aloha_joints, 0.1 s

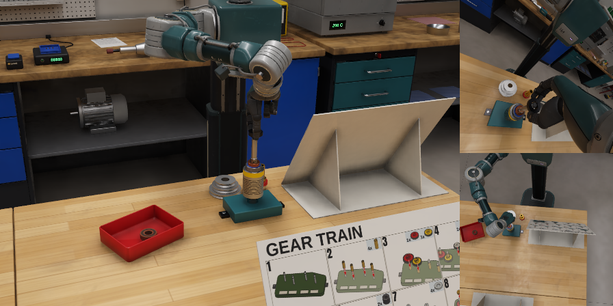R joints 99 21 -99 62 129 -112 -125, 539 -78 1083, 0 0 -100, -99 17 0, 29, tips 15 23 124, 24 67 125, 6 68 125, -10 42 56, -22 42 51. Torso joints 736. Base. Camera 1736 -421 1583, -89 21 -41, 22 97 1
[1.721, 0.364, -1.719, 1.074, 2.249, -1.958, -2.177, 0.30, 0.015, 0.023, 0.124, 0.024, 0.067, 0.125, 0.006, 0.068, 0.125, -0.010, 0.042, 0.056, -0.022, 0.042, 0.051, 0.736, 0.000, 0.000, 0.000]

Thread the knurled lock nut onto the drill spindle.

[1.692, 0.369, -1.746, 1.086, 2.233, -1.911, -2.199, 0.15, 0.016, 0.040, 0.121, 0.023, 0.059, 0.123, 0.006, 0.059, 0.122, -0.010, 0.042, 0.056, -0.021, 0.041, 0.051, 0.736, 0.000, 0.000, 0.000]
